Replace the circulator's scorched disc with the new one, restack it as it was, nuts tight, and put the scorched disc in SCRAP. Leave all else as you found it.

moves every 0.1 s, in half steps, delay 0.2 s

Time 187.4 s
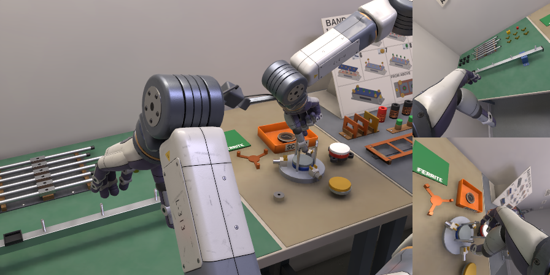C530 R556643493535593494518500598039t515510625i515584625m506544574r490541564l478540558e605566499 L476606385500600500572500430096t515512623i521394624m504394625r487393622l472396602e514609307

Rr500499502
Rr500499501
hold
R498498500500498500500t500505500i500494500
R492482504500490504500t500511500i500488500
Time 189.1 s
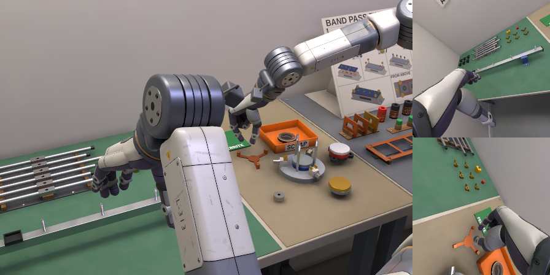C530 R521652508512599498413511548006t515531624i516561625m506543574r490540565l479539559e617579513 L476606385500600500572500430096t515512623i521394624m504394625r487393622l472396602e514609307

hold
hold
hold
hold
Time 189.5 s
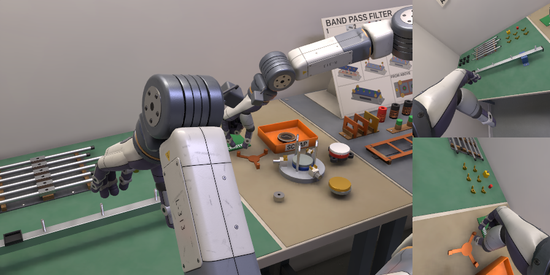C530 R518657510510599496408511538008t515531624i516563625m506544575r490540566l479539560e616586514 L476606385500600500572500430096t515512623i521394624m504394625r487393622l472396602e514609307

R500506498500498500500
R500514498
R500520498500498500500
R500522500
R500520500
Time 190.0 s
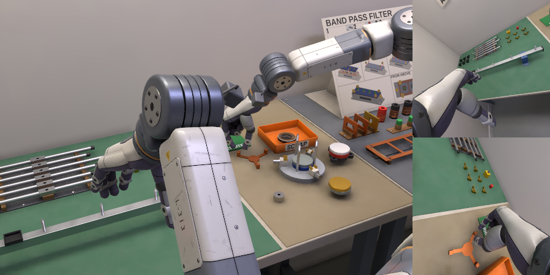C530 R518658510510599496408511537008t515530624i516563625m506544575r490540566l479539560e616586514 L476606385500600500572500430096t515512623i521394624m504394625r487393622l472396602e514609307

R500516500
hold
hold
hold
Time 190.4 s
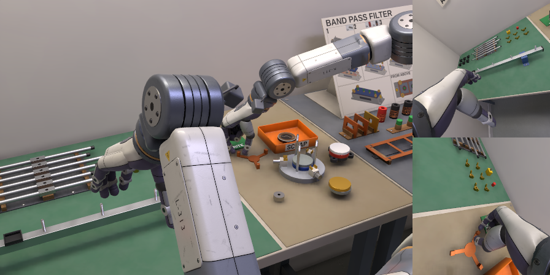C530 R518662510510599496408511537008t515530624i516563625m506544575r490540566l479539560e616588514 L476606385500600500572500430096t515512623i521394624m504394625r487393622l472396602e514609307

Rt500504500i500497500
hold
Rt500504500
Rt500504500i500496500
hold
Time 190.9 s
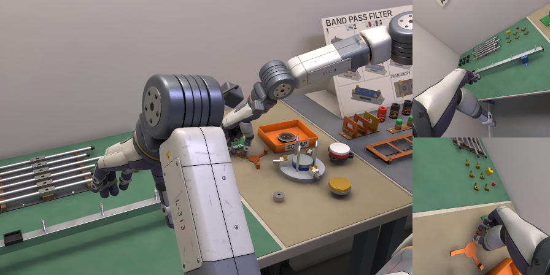C530 R518662510510599496408511537003t515534624i516561625m506544575r490540566l479539560e616589514 L476606385500600500572500430096t515512623i521394624m504394625r487393622l472396602e514609307

Rt499504500i500496500
Rt499504500i500496500
Rt499500500i500499500
Rt501504498i501496498m500500499r500500499l500500499
R500502500t502509496i502491496m500500497r500500497l501500497
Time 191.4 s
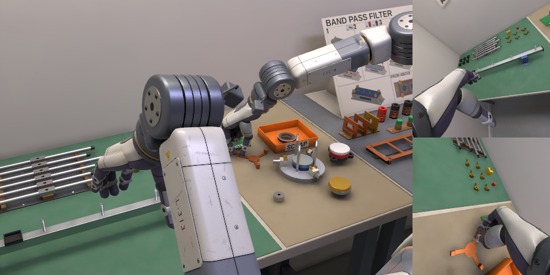C530 R518662510510599496408511537000t515537625i516558626m506544575r490540566l479539560e616589514 L476606385500600500572500430096t515512623i521394624m504394625r487393622l472396602e514609307

Rt502513496i502489496
Rt501512496m500500497r500500497
Rm500500497r500500497l501500497
Rm500500497
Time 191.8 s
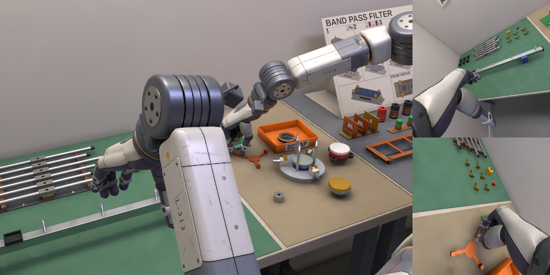C530 R518662510510599496408511537000t516538624i516556625m506544572r490540564l479539557e616589514 L476606385500600500572500430096t515512623i521394624m504394625r487393622l472396602e514609307

Rm500500497r500500497
Rt501510496m500500497r500500497l500500498
R500494500
R500482500m500500497r500501497l500500498
R500460500e508476500
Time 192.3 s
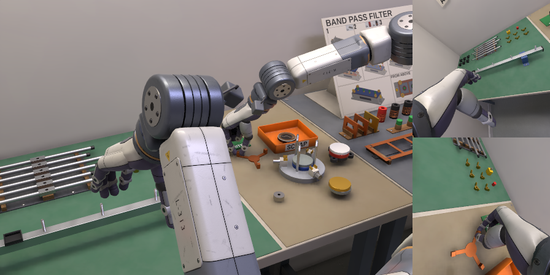C530 R518662510510599496408511537000t515538624i516557625m506544568r491540560l479539554e616589514 L476606385500600500572500430096t515512623i521394624m504394625r487393622l472396602e514609307

R502438500m500500497l500501498e508462498
R510420494500496500500
R529410483500492500500m500501498r499501499
R550412470500486500500
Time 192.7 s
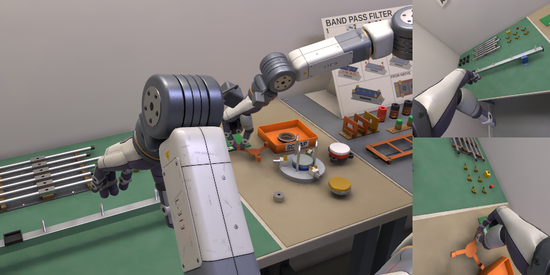C530 R518655510510599496408511537000t515538624i516556625m507544565r491541557l479539552e617584514 L476606385500600500572500430096t515512623i521394624m504394625r487393622l472396602e514610307

R568426459500482500500m500501499r499501499l500501500
R578438452500478500500
R583442450500478500500
R578462454498478498500e569478515
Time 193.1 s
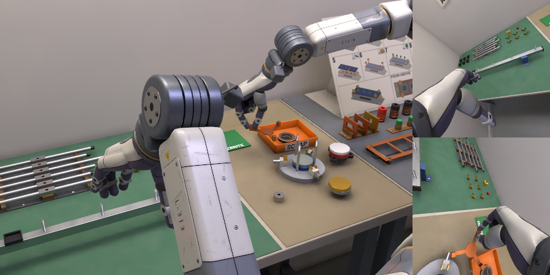C530 R527639504510599497405510529000t515538624i516556625m507545563r490542557l479540551e626575516 L476606385500600500572500430096t515512623i521394624m504394625r487393622l472396602e514609307

R570494459498480498500e557490513
R550524470498486498500
R525542485
R506538496
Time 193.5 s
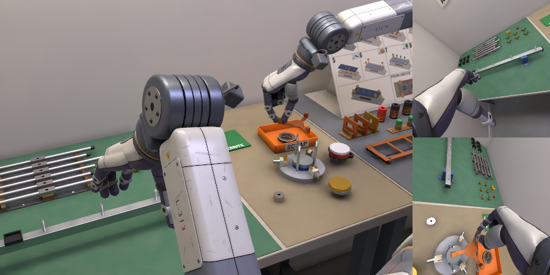C530 R543631495510600499402510515000t515538624i516556625m507545563r490542556l478541551e640571519 L476606384500600500572500430096t515512623i521394624m504394625r487393622l472396602e514610307

hold
R500506500
hold
hold
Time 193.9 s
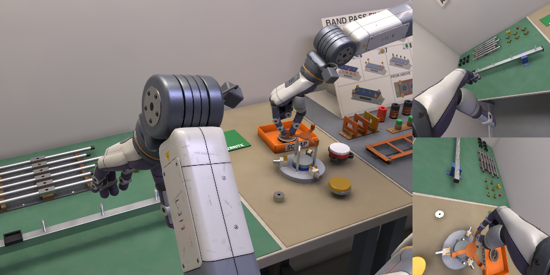C530 R546638493510599498401510512000t515538624i516556625m507545563r490542556l478541551e642573521 L476606385500600500572500430096t515512623i521394624m504394625r487393622l472396602e514610307

R500512500t502511496r500501499l500501499
R500524500500498500500
R500532500
R500532500
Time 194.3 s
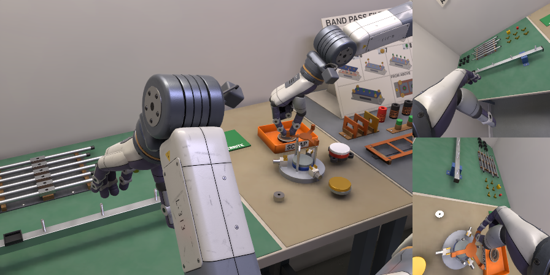C530 R546638493510599498401510512000t515538624i516556625m507545563r490542556l478541551e642574521 L476606385500600500572500430096t515512623i521394624m504394625r487393622l472396602e514609307

R500534500
R500534500502500500500
R500532500
R500528498
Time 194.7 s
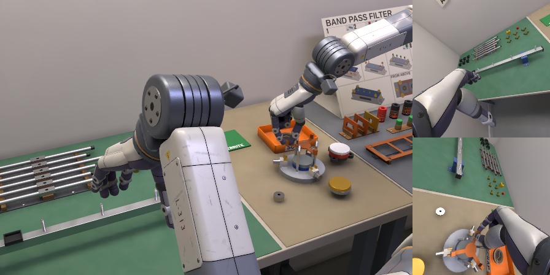C530 R546645493510599499401510511000t516538624i516556625m507545563r490543555l478542550e641577521 L476606385500600500572500430096t515512623i521394624m504394625r487393622l472396602e514609307

R500518500
hold
hold
hold
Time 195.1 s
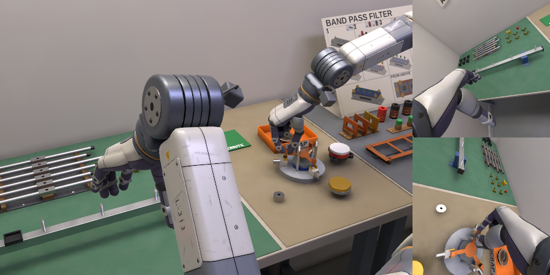C530 R546651493510599499401510511000t516538624i516556625m507545563r490543555l478542550e640579522 L476606385500600500572500430096t515512623i521394624m504394625r487393622l472396602e514609307

hold
R498500500500498500500
hold
R498502500500498500500
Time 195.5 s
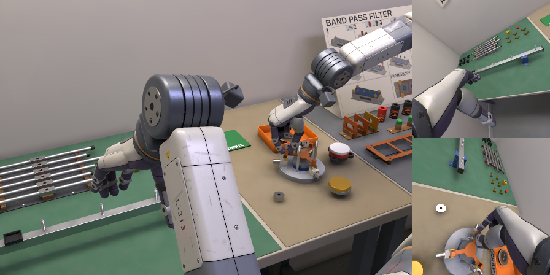C530 R546651493510599499401510511000t516538624i516556625m507545563r490543555l478542550e640579522 L476606385500600500572500430096t515512623i521394624m504394625r487393622l472396602e514609307

R500504500500498500500
R500508500
R500510500
R500510500
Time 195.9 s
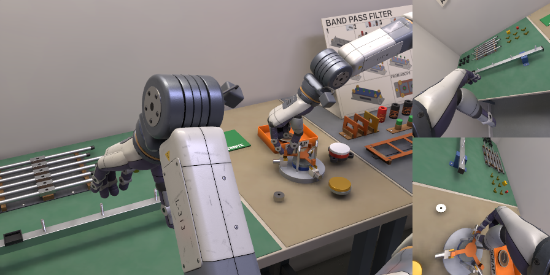C530 R546651493510599499401510510000t516538624i516556625m507545563r490543555l478542550e640580522 L476606385500600500572500430096t515512623i521394624m504394625r487393622l472396602e514609307

R500510500
R500508500
hold
hold
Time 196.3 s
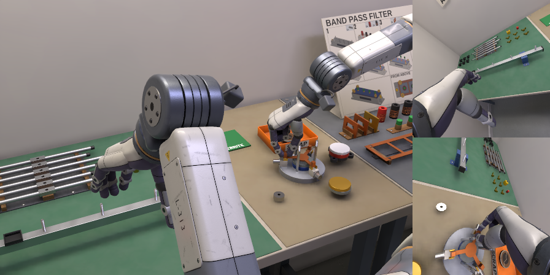C530 R546653493510599499401510509000t516538623i516556625m507545563r490543555l478542550e639581522 L476606385500600500572500430096t515512623i521394624m504394625r487393622l472396602e514609307

hold
Rt501505498i501495498
R500498498t500499500i500499500
Rt500498500i500502500
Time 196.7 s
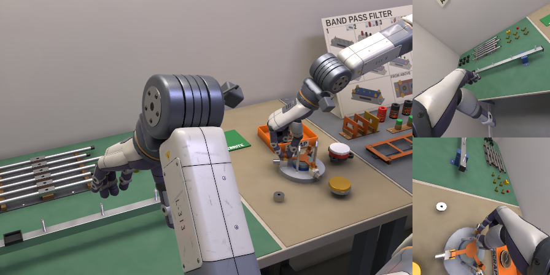C530 R546654493510599499401510509000t516538623i516556625m507545563r490543555l478542550e639581522 L476606385500600500572500430096t515512623i521394624m504394625r487393622l472396602e514609307

R500498500t500497500i499505500
Rt500497500
hold
Rt500497500i500502500m500498503r500499504l501498503
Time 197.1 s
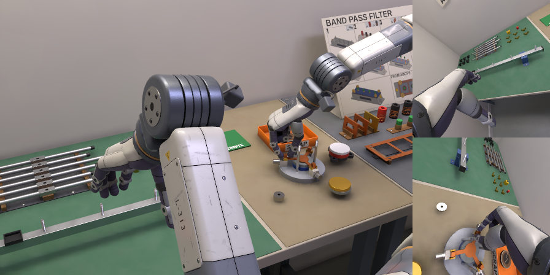C530 R546653493510599499401510509002t516535624i516559625m507545563r490543555l478542550e639581522 L476606385500600500572500430096t515512623i521394624m504394625r487393622l472396602e514609307

R500488500t500487501i500512501m500499503l500499503
R500468500t500478501i500522501m500499507r500498507l501498506e504478496
R502440500i499520500m500500504r500499503l500499503
R502416498500502500500m500500506l501498504
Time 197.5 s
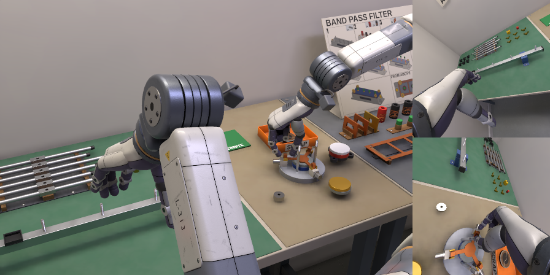C530 R546652493510599499401510509013t515527624i516567625m507544566r490542559l478541553e639581522 L476606385500600500572500430096t515512623i521394624m504394625r487393622l472396602e514610307

R511414489502518500500t500495500m500500505r500500502l501499503
R527436475508546500500r500501503
R544462462514572499500
R554488453518590497500r500500502l500500501
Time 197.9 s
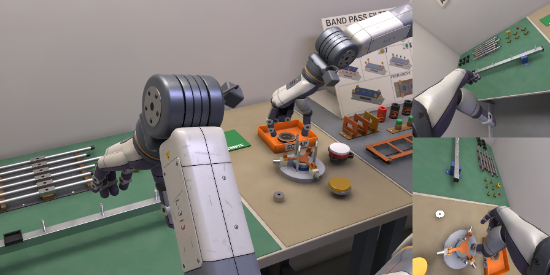C530 R547637492510599500402510518037t515511625i515583625m507544573r490541563l479539558e642573521 L476606385500600500572500430096t515512623i521394624m504394625r487393622l472396602e514610307

R557508447518600495500
R559520447518604491500
R559522449519606487500r500499501
R561526449515606483500
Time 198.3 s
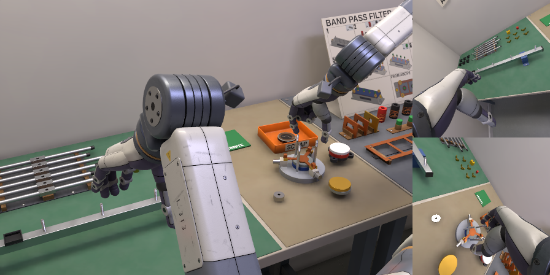C530 R558635482513599503432506573038t515510625i515583625m507544574r490541565l479539559e634561514 L476606385500600500572500430096t515512623i521394624m504394625r487393622l472396602e514609307

R556534451511600483500
R548554458507582484500
R535570472505558486500
R519570485502532490500e459540488
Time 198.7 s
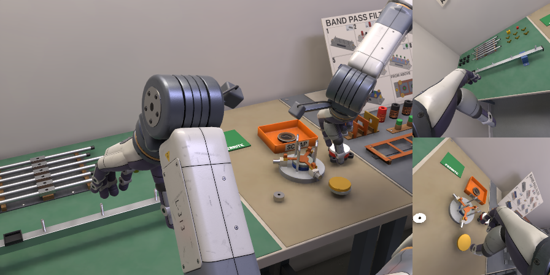C530 R570640472524597499496502600038t515510625i515583625m507544574r490540566l479539559e614559503 L476606384500600500572500430096t515512623i521394624m504394625r487393622l472396602e514609307

R506552494500512496500e474528493
R500528498
hold
hold
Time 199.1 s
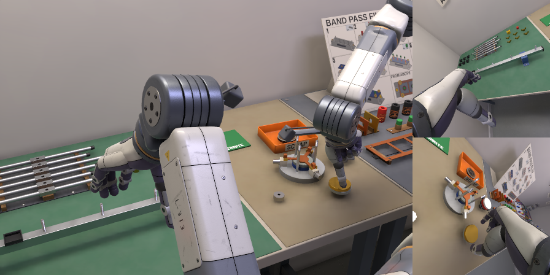C530 R574652469528596496516500599038t515510625i515583625m507544574r490540566l479539559e605567499 L476606385500600500572500430096t515512623i521394624m504394625r487393622l472396602e514609307

hold
R500508500
R498518500500500498500
R498528500
R498530500
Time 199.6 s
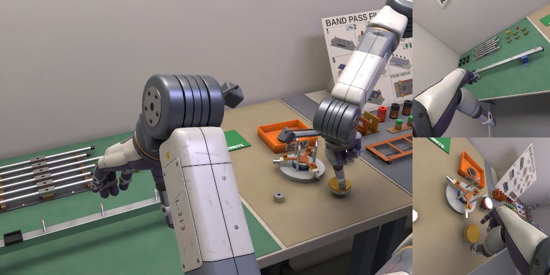C530 R574653469528596495516500599038t515510625i515583625m507544574r490540566l479539559e605568500 L476606385500600500572500430096t515512623i521394624m504394625r487393622l472396602e514610307

R500528500
R500522500
R500512498
hold
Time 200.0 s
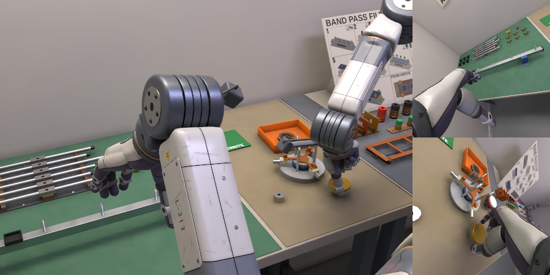C530 R573659469529595495516500599038t515510625i515583625m507544574r490540566l479539559e602571499 L476606385500600500572500430096t515512623i521394624m504394625r487393622l472396602e514610307

R500500500
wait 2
Rt499503499i500494500
hold
Rt500504499
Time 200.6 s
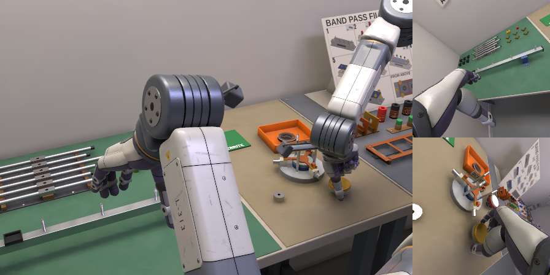C530 R573660469529596495516500599038t515510625i515583625m507544574r490540566l479539559e602572499 L476606385500600500572500430096t515512623i521394624m504394625r487393622l472396602e514610307

Rt500504500i500495500
Rt500504500i500495500
Rt500504500i500500501
Rt501502500i501497500
Rt501506500i501493499m500500498r500501498l500501498
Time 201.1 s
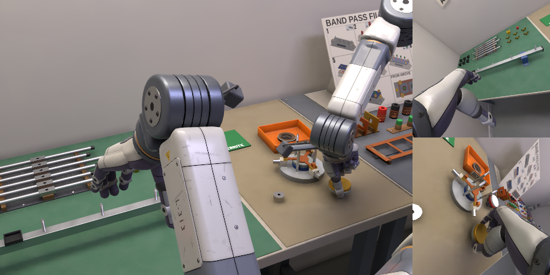C530 R573660469529596495516500599030t515515624i515577625m507544574r490540566l479539559e602572499 L476606385500600500572500430096t515512623i521394624m504394625r487393622l472396602e514610307

Rt501509499i501489498m500500497r500500497l501500497
Rl501501497
Rt500511499i501489499m500500497r500500497l501501497
Rm500500497r500500497
Rm500500497l500500498
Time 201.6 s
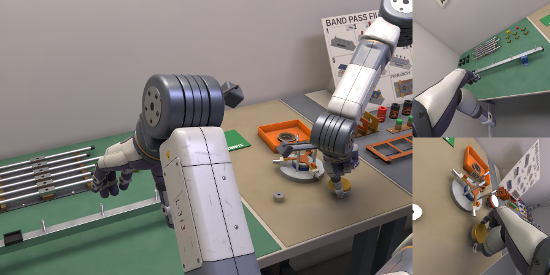C530 R573660469529596495516500599029t515516624i515576625m507544571r490540563l479539556e602572499 L476606385500600500572500430096t515512623i521394624m504394625r487393622l472396602e514610307

Ri501489498m500500497r500500497l500500498
hold
R500498500m500500497r500501497l500501498
R500488500
R500472500m500500497r500501498l500501498
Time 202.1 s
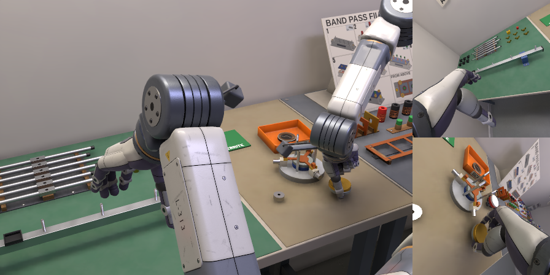C530 R573660469529596495516500599029t515516624i515576625m507544567r490540559l479540553e602572499 L476606385500600500572500430096t515512623i521394624m504394625r487393622l472396602e514610307

R496448506
R489426515
R472418535m500501499r499501499
R459422554500498500500
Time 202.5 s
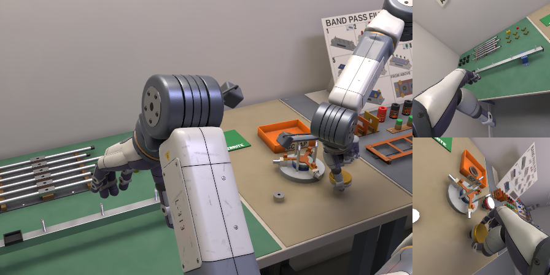C530 R573653470529596495516500599029t515516624i515576625m507544564r490541557l478541551e604569500 L476606385500600500572500430096t515512623i521394624m504394625r487393622l472396602e514610307

R447428567
R444436573500498500500e522476503
R444458571e510488500
R451484566e500502500
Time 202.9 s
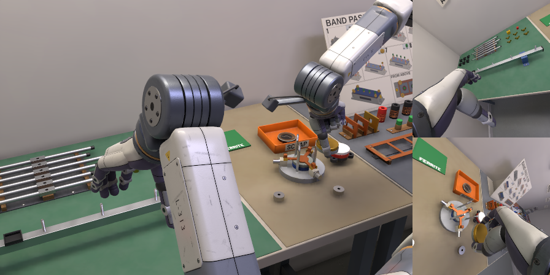C530 R564638481529596495515500599029t515516624i515575625m507545563r490542556l478541551e610562501 L476606385500600500572500430096t515512623i521394624m504394625r487393622l472396602e514610307

R468516542
R487536517500498502500
R498530502
hold
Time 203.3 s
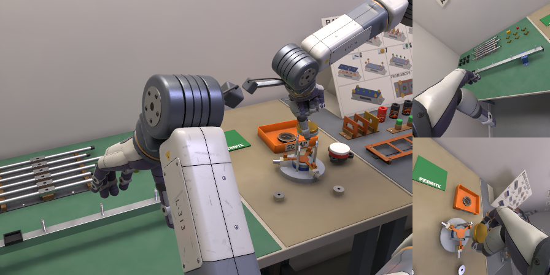C530 R556636492529595495515501599029t515516624i515575625m507545563r490542556l478541551e610562501 L476606385500600500572500430096t515512623i521394624m504394625r487393622l472396602e514609307

hold
hold
hold
R498502502502500500500
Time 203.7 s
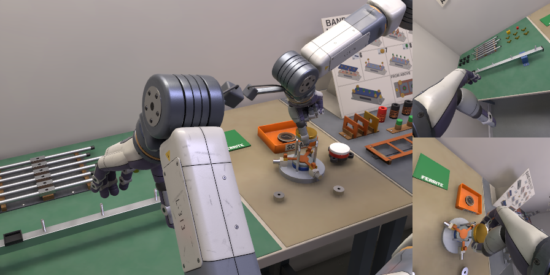C530 R556639492529596495514501599029t515516624i515575625m507545563r490542556l478541551e610564502 L476606385500600500572500430096t515512623i521394624m504394625r487393622l472396602e514609307

R498506502
R500510500
R500512500
R500514500
R500516500
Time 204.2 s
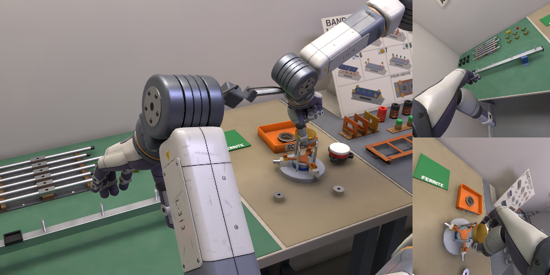C530 R556640493529596496514500599029t515516624i515575625m507545563r490542556l478541551e609565502 L476606385500600500572500430096t515512623i521394624m504394625r487393622l472396602e514609307

R500522500
R500528500
R500532500
R500532500
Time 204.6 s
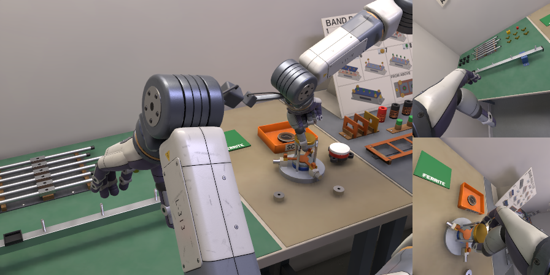C530 R556644493529596496514500599029t515516624i515575625m507545563r490542556l478541551e608567502 L476606385500600500572500430096t515512623i521394624m504394625r487393622l472396602e514609307

R502532500
R502528500
R500522500
R500516500
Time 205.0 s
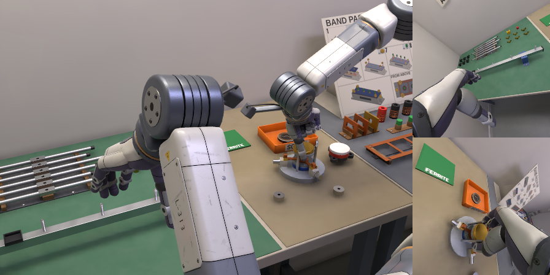C530 R556651493529596496514500599029t515516625i515575625m507545563r490542556l478541551e607570502 L476606385500600500572500430096t515512623i521394624m504394625r487393622l472396602e514609307

R500508500
hold
hold
Rt501506499i501495499
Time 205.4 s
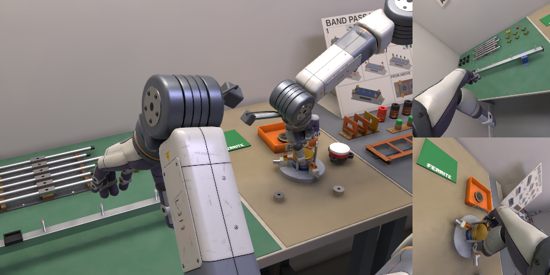C530 R556654493529596496514500599029t515516625i515575625m507545563r490542556l478541551e606572503 L476606385500600500572500430096t515512623i521394624m504394625r487393622l472396602e514609307

Rt501500500i500499500
Rt500498500i500502500
Rt500496500i500504500
Rt500494500i500507500m500499503r500499502l500499502
Rt500495500m500499506l501497503
Rt500498500r500499506l500498505
R500488500i500501500m500500506r500499504l500499503
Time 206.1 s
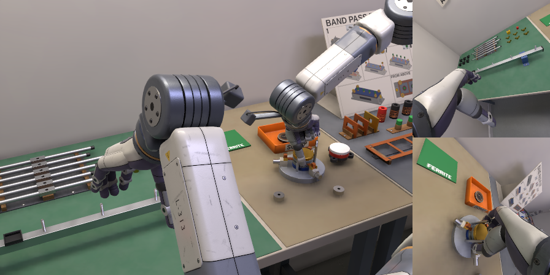C530 R556654493529596496514500599035t515512624i515580625m507545564r490542557l478541551e606572503 L476606385500600500572500430096t515512623i521394624m504394625r487393622l472396602e514609307

R500466500t500501500m500500506l500500502
R502438500r500500502l501500502
R502414500r500500502
R518414507500500502500e536446502
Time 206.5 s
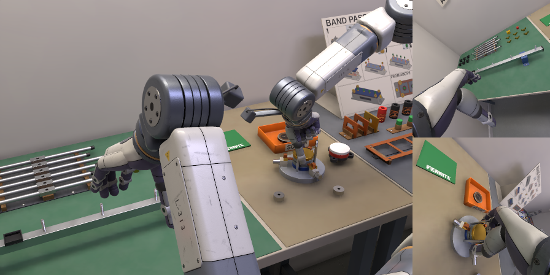C530 R556652493528596496514500599039t515510624i515583625m507544571r490540562l478539556e606571502 L476606385500600500572500430096t515512623i521394624m504394625r487393622l472396602e514609307

R549436520502502510500r500500502l500500502e563436513
R578474534503502516500r500500502e589442526
R596510543503502520500r500500502e602468541
R592538541501502520500l501500501e598510553
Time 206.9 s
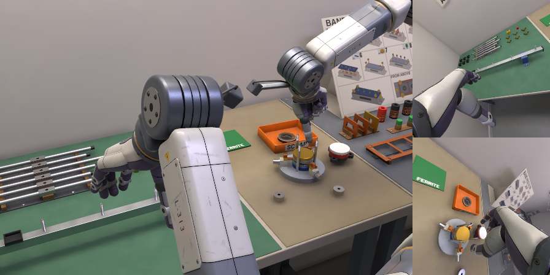C530 R560636494526597497514500599038t515510624i515583625m507544574r490540564l479539558e614560503 L475606384500600500572500430096t515512623i521394624m504394625r487393622l472396602e514610307

R582554534501502518500e587532554
R559560525501502512500
R533556514
R512542505
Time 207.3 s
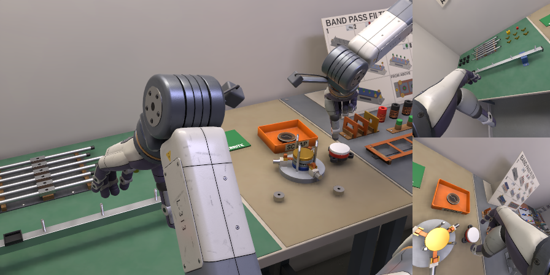C530 R577642502512599498515500599038t515510624i515583625m507544574r490540566l479539559e634559513 L476606385500600500572500430096t515512623i521394624m504394625r487393622l472396602e514610307

R502520500500500500500
hold
hold
R500508500
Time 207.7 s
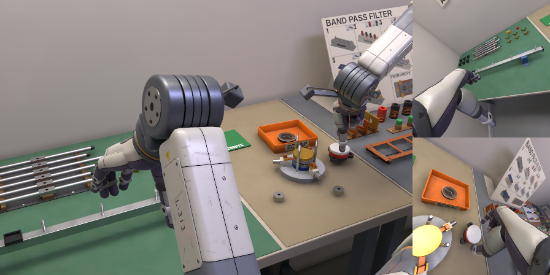C530 R582650504509600498516500599038t515510624i515583625m507544574r490540566l479539559e637564516 L476606385500600500572500430096t515512623i521394624m504394625r487393622l472396602e514610307

R500518502502500502500
R500528502
R500532500
R500528500
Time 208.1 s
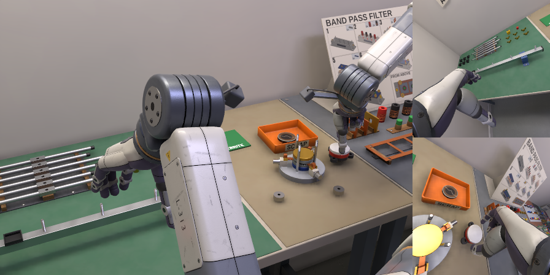C530 R582652504509600499516500599038t515510624i515583625m507544574r490540566l479539559e636565516 L476606385500600500572500430096t515512623i521394624m504394625r487393622l472396602e514610307

R500522500
hold
R500504500
hold
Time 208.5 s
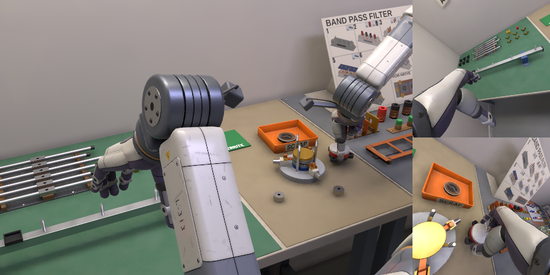C530 R582657504508600499516499599038t515510624i515583625m507544574r490540566l479539559e634568517 L476606385500600500572500430096t515512623i521394624m504394625r487393622l472396602e514610307

hold
R500500500t500504500i500495500
hold
Rt500504500i500495500
Rt500504500i500495500
Ri500495500
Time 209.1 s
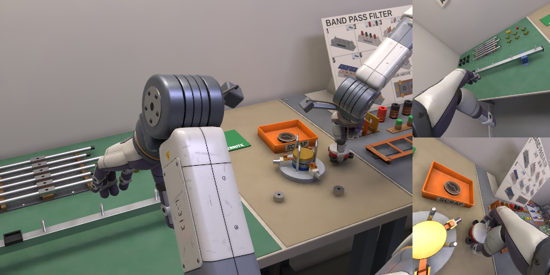C530 R582658504508600499516499599033t515513624i515579625m507544574r490540566l479539559e634568517 L476606385500600500572500430096t515512623i521394624m504394625r487393622l472396602e514610307

Rt500504500i500495500
Rt500502500i500497500
Rt501507499i501493499m500500498r500500498l500501498
Rt501510499i501491499m500500497r500500497l501500497
hold
Rt500511498i501489498m500500497r500500497l501500497
Rm500500497r500500497
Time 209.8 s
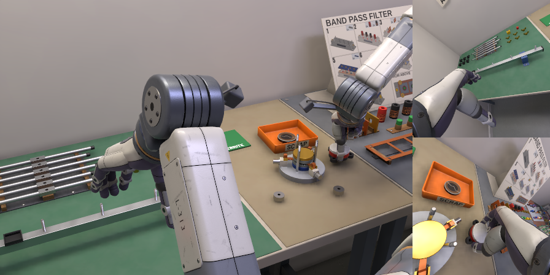C530 R582658504508600499516500599029t515515624i515576626m507544572r490540564l479539557e634568517 L476606385500600500572500430096t515512623i521394624m504394625r487393622l472396602e514610307

Rm500500497l500500498
Rt501511499m500500497r500500497l500500498
hold
R500498500m500500497r500501497l500501498
R500488500
R498474500m500500497r500501498l500501498
